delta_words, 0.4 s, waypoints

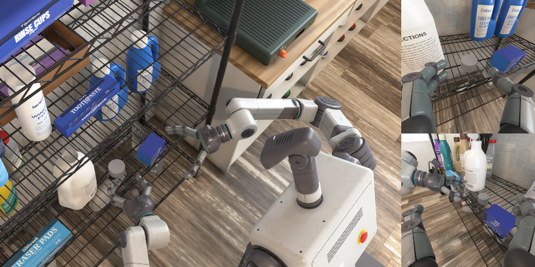R 88 1356 729, -89 29 -35, -36 0 93, 126, tips 0 -89 137, 12 88 137, -12 88 138. L -69 1430 645, -42 37 83, 89 0 45, 76, tips 0 47 145, 12 -46 147, -12 -46 147. Camera 1517, 10 85 51, 99 -12 0

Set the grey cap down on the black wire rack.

R right 0 tipaway 0t500500500i500500500m500499500 L right 12 up 20 near 30 tipnear 2 ccw 2 tipright 1 open 1t500500500i500500500m500500500
